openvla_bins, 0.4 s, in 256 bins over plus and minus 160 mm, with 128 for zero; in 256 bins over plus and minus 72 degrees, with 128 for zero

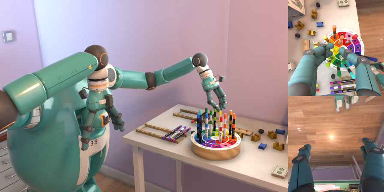R -122 116 987, 4 94 33, 60 -29 75, 126, tips 0 -75 146, 12 74 147, -12 74 147. L 349 51 1526, 39 92 -5, -73 27 -63, 13, tips 0 16 145, 12 -13 146, -12 -16 147. Base. Camera 764, -5 -94 -33

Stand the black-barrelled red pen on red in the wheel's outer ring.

128 128 128 128 128 128 255 128 128 128 128 128 128 128 128 128 113 107 158 140 150 124 32 128 129 128 128 127 128 128 128 128 128 128 128
